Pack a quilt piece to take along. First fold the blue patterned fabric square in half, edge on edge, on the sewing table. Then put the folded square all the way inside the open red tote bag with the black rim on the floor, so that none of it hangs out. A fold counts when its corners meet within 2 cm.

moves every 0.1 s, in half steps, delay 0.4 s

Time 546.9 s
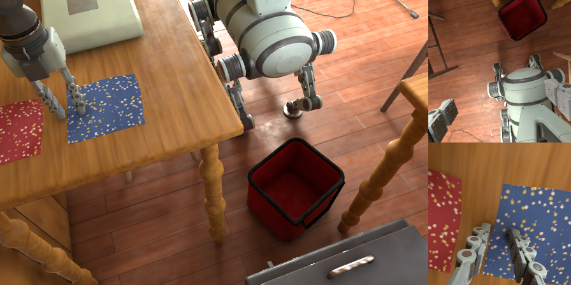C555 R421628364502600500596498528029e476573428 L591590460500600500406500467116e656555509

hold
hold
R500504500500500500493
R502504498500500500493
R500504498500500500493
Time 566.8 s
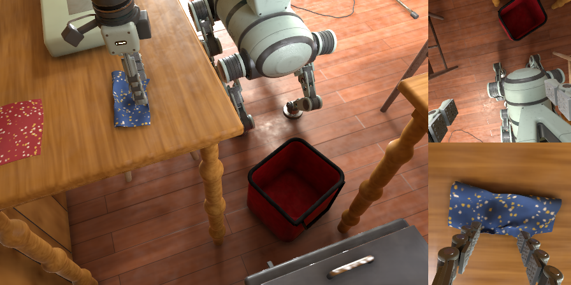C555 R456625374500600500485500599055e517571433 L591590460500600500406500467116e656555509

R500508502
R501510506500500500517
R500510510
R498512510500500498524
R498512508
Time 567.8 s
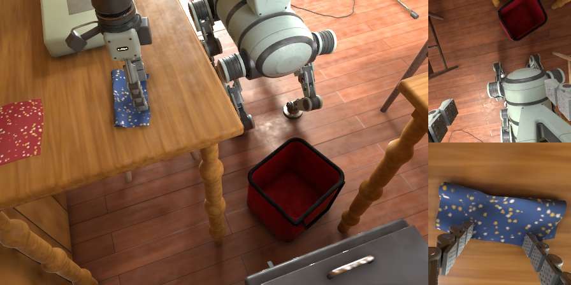C555 R455629376501600499485501599079e519573433 L591590460500600500406500467116e656555509

R500490502
R498472500
R491454496
R485448495
R487456495
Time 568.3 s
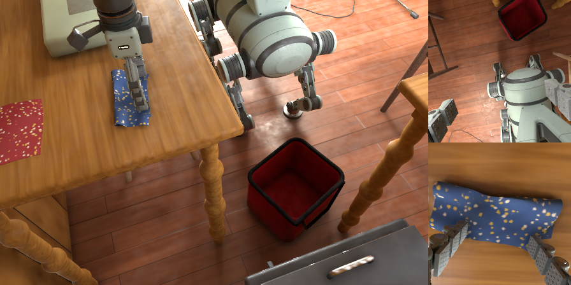C555 R455630378500600499485501599088e520573433 L591590460500600500406500467116e656555509

R488468497
R492482498
hold
hold
hold
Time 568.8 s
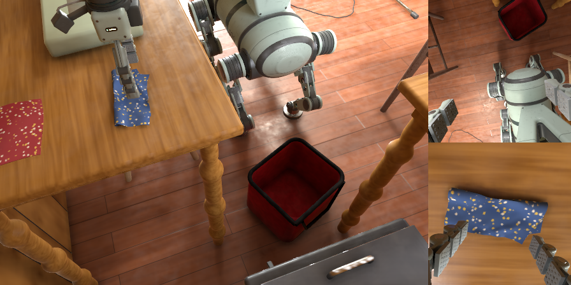C555 R453619377500600500485500599088e516568433 L591590460500600500406500467116e656555509

R502504511500480500488e508490508
R503510523500460500471
R503512533500444500500
R504514540500434500460
R503514544500430500460
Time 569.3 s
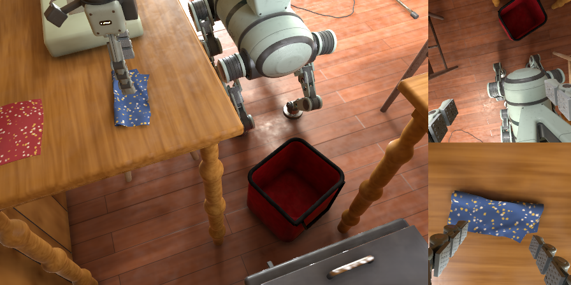C555 R452617377500600500483500599088e514567433 L591590460500600500406500467116e656555509

R503512542500432500460
R503510531500444500471
R501508523502460500500
R501506513502480500500
R501502504500494500500
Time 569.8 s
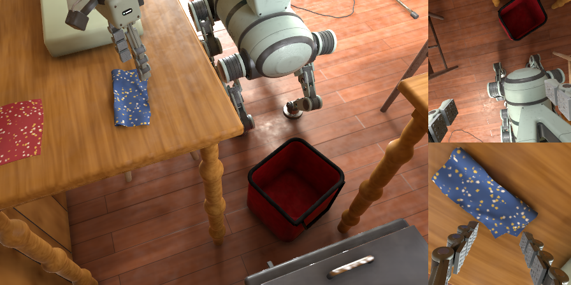C555 R452621388500600500432500573056e521563437 L591590460500600500406500467116e656555509

hold
hold
R500516498
R500530500
R500532500
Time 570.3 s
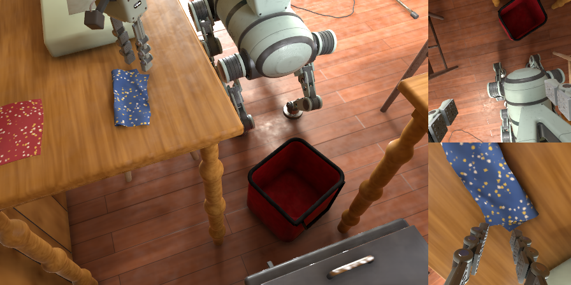C555 R453622392500600500416500554034e523561440 L591590460500600500406500467116e656555509

R500524500
R500514500
R500506500500500500493
R496506501e496494501
R493508503502500500490
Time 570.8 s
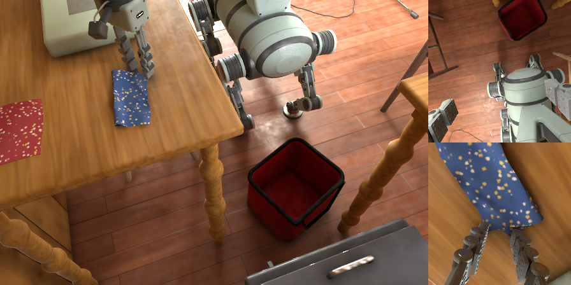C555 R453628392500600500416500554034e524563439 L591590460500600500406500467116e656555509

R493508505502500500490
R493508505500500500490
R492508507500500498490
R492508507
hold
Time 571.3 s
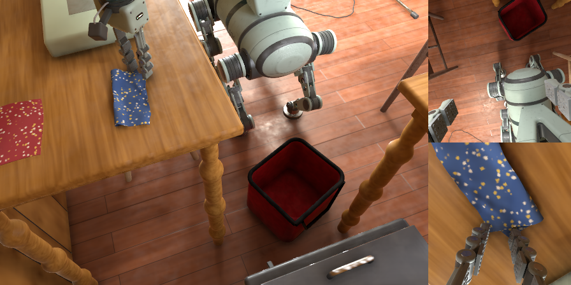C555 R452628392500600500416500554025e523563439 L591590460500600500406500467116e656555509

R498508502
hold
hold
R500494500
R500482500502500500512
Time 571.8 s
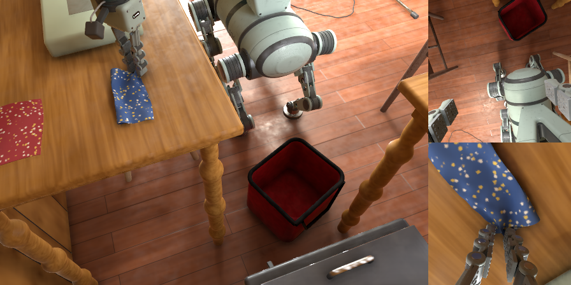C555 R451628393500600500416501554014e523563439 L591590460500600500406500467116e656555509

R505466497
R510460494500500500520
R510464494
R507472495
R505484497
hold
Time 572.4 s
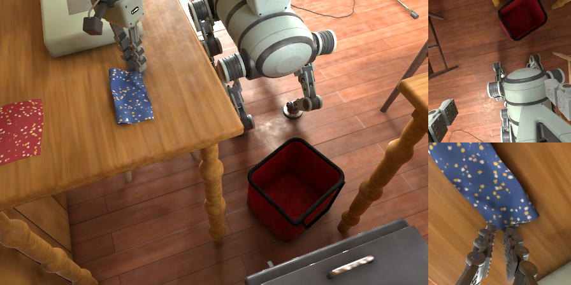C555 R451624393500600500416500554014e522561439 L591590460500600500406500467116e656555509

hold
hold
hold
hold
R494504499500490500507
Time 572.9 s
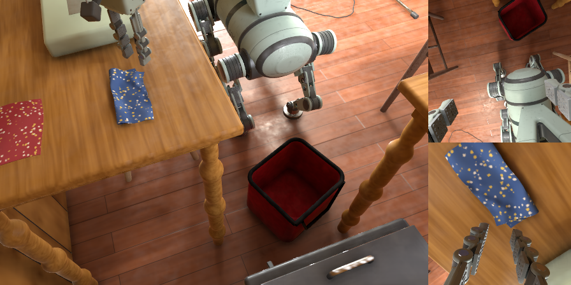C555 R453618392500600500416500554034e523559440 L591590460500600500406500467116e656555509

R489508495500480500518
R485512493500472500500
R483512492500466500528
R481512494500464500500
R481514492498464500519
R481514492498464500500
R481512492500462500517
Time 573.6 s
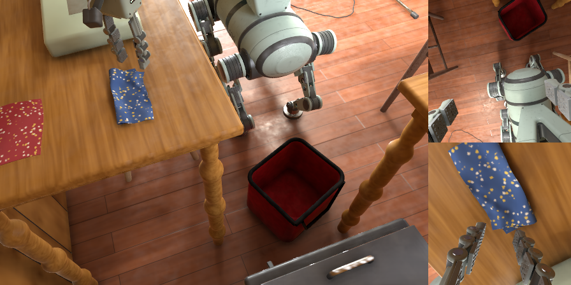C555 R450620391500600501408500539048e520559439 L591590460500600500406500467116e656555509

R481512492500464500500
R481514492500464500515
R483514492500466502500
R487514495500470502506
R491516496500478500500
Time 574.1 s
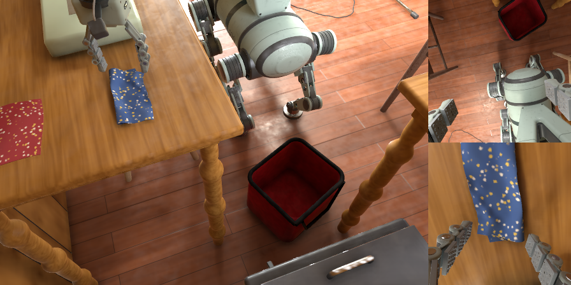C555 R445624388500600500400500504083e515558438 L591590460500600500406500467116e656555509

R493516496500486500500
R497520497500492500500
R500522498500494500500
R495514505500490500500
R485506513500488500500e491488504
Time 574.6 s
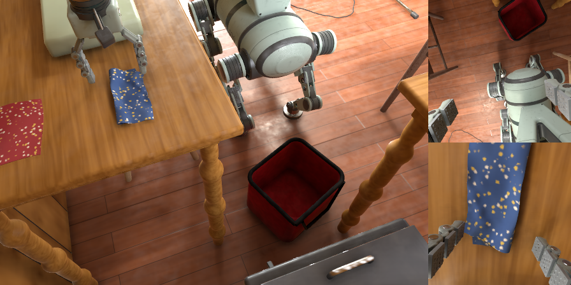C555 R441628387500600500403500477096e511558436 L591590460500600500406500467116e656555509

R478504516500488500500
R481504512500488502500
R488504508500492502500
R495502505
R498486502
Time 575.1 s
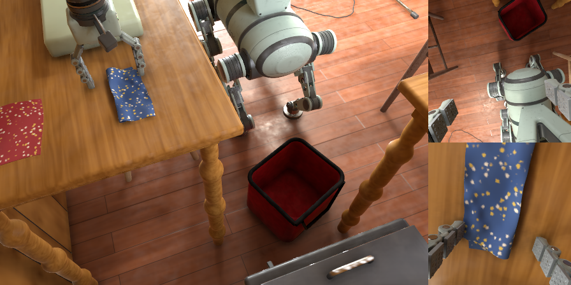C555 R439631388501600500405501468096e509558436 L591590460500600500406500467116e656555509

R499466496500502502488
R506452483500504498500
R511452468501506496472
R515456452503508495500
R518456445504508493470
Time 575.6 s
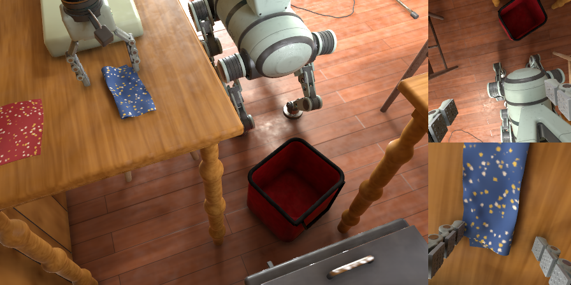C555 R437629389500600500407500464096e507557436 L591590460500600500406500467116e656555509

R517466452501508494500
R512478466501506496500
R506488483
R501496494498502498500
hold
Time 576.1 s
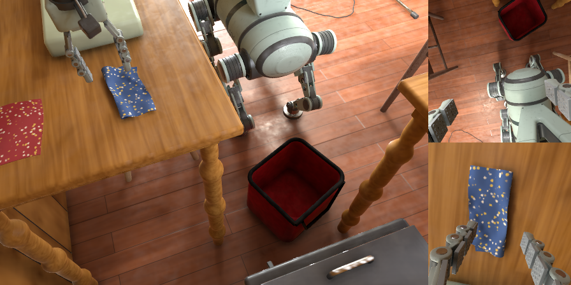C555 R441616378505600502405505470060e501556435 L591590460500600500406500467116e656555509

hold
R496510520499494504492
R492520543497488505481
R492524564496486507500
R488528573498484510471
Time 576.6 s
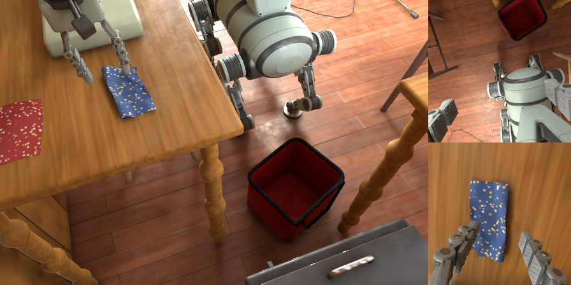C555 R442613375507600502404507473060e497556435 L591590460500600500406500467116e656555509

R488528571497484512500
R491528561498486510473
R493528539499492506500
R496528518502496502500
R499528506502498500500
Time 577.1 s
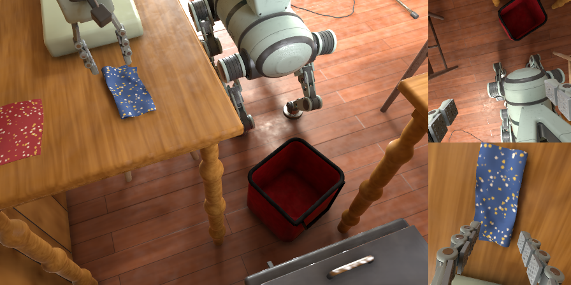C555 R440620389500600499408500461052e507553438 L591590460500600500406500467116e656555509

R500526500
R500516500
R500506500500500500506
R498506498
R497506497500500500512
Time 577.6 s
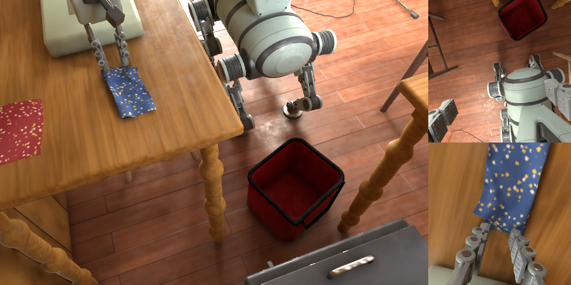C555 R438627397496600498410496456029e514553440 L591590460500600500406500467116e656555509

R495506497
R493506496500502500517
R493506496
R493504496500500500504
R495506495
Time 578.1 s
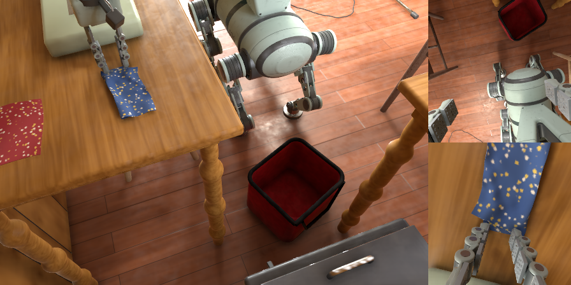C555 R438628396497600498411496455035e513554440 L591590460500600500406500467116e656555509

R497504497
R497506497
R498502498
R500484498
R501466494500500500506
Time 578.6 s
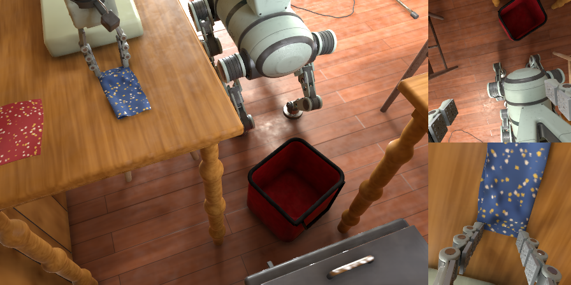C555 R436628396497600498410496456052e511554439 L591590460500600500406500467116e656555509

R505454477502500498500
R509458457503500495514
R514466438504500491500
R516472430505500489514
R513478439504500491500
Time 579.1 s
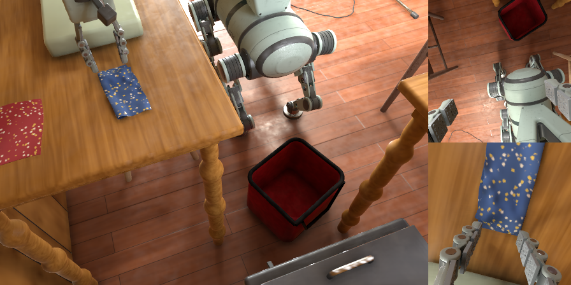C555 R436623394497600498410497456052e510553439 L591590460500600500406500467116e656555509

R509484457504500493500
R507492479
hold
hold
hold
